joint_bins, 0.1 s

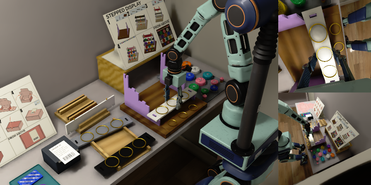R joints 21 21 25 133 -17 29 -72, 371 10 74, -1 0 -100, -100 0 1, 60. Torso joints 345. Base. Camera -510 1113 1206, 56 -56 -61, -71 -70 -1

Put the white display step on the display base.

128 128 128 128 128 127 128 138 128 128 128 128
